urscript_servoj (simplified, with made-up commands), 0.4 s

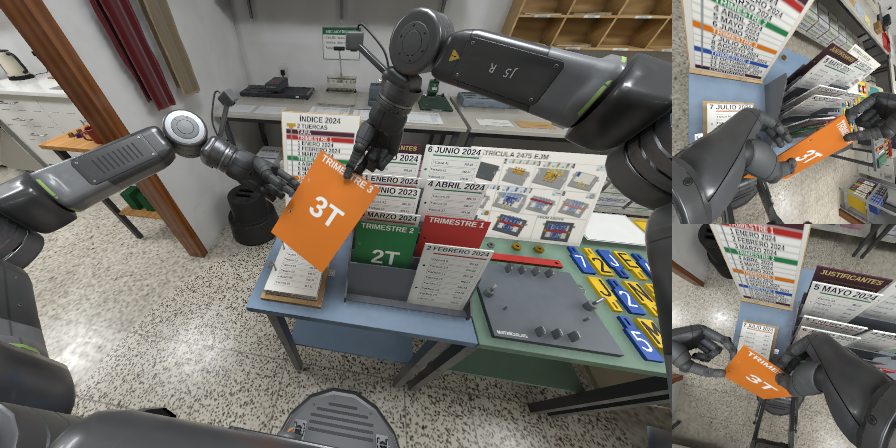R joints 112 17 -93 75 -64 83 -95, 462 42 352, -51 48 -71, 75 -15 -64, 0, tips 14 42 124, 24 54 125, 6 53 125, -11 42 56, -22 42 51. L joints 88 61 -81 96 131 -63 60, 448 158 305, -44 -86 -27, -74 17 65, 23, tips 15 -26 124, 24 -64 126, 6 -65 125, -10 -40 66, -21 -39 59. Torso joints 374. Base. Head 8 45. Camera 75 13 599, 70 10 -71, 14 -99 0
right: servoj([1.9543, 0.2910, -1.6196, 1.3146, -1.1198, 1.4420, -1.6666])
right: rq_move(255)
right: set_thumb([0.014, 0.042, 0.124])
right: set_index([0.024, 0.054, 0.125])
right: set_middle([0.006, 0.053, 0.125])
right: set_ring([-0.011, 0.042, 0.056])
right: set_little([-0.022, 0.042, 0.051])
left: servoj([1.5353, 1.0694, -1.4215, 1.6674, 2.2941, -1.1060, 1.0454])
left: rq_move(193)
left: set_thumb([0.015, -0.026, 0.124])
left: set_index([0.024, -0.064, 0.126])
left: set_middle([0.006, -0.065, 0.125])
left: set_ring([-0.010, -0.040, 0.066])
left: set_little([-0.021, -0.039, 0.059])
set_torso([0.374])
set_base([0.000, 0.000, 0.0000])
set_head([0.1406, 0.7861])

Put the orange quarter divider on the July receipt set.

right: servoj([1.9549, 0.2898, -1.6189, 1.3136, -1.1192, 1.4423, -1.6663])
right: set_thumb([0.016, 0.061, 0.116])
right: set_index([0.022, 0.046, 0.122])
right: set_middle([0.005, 0.044, 0.120])
right: set_ring([-0.010, 0.042, 0.056])
right: set_little([-0.021, 0.042, 0.051])
left: servoj([1.5307, 1.0641, -1.4255, 1.7038, 2.2772, -1.0758, 1.0770])
left: rq_move(228)
left: set_thumb([0.015, -0.032, 0.124])
left: set_index([0.024, -0.054, 0.126])
left: set_middle([0.006, -0.057, 0.125])
left: set_little([-0.022, -0.039, 0.059])
set_base([0.000, 0.000, 0.0001])
